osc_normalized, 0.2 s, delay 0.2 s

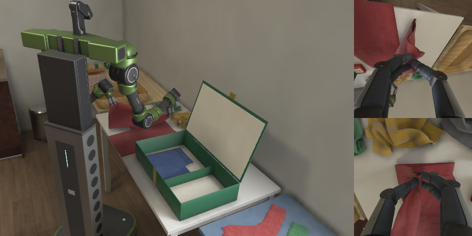R 659 -242 120, 22 8 -97, -61 -76 -20, 0, tips 0 4 141, 12 21 145, -12 21 145. L 406 77 242, 43 -3 -90, 58 78 24, 0, tips 0 3 145, 12 -11 147, -12 -11 146. Base. Camera -1249 -1034 1185, 83 31 -47, 38 -93 5

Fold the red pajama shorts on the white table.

[0.003, 0.002, 0.000, 0.000, 0.000, 0.000, 1.00, 0.000, 0.000, 0.000, 0.000, 0.000, 0.000, 0.000, 0.000, 0.000, 0.000, 0.000, 0.000, 0.000, 0.000, 0.000, 1.00, 0.000, 0.000, 0.000, 0.000, 0.000, 0.000, 0.000, 0.000, 0.000, 0.000, 0.000, 0.000]
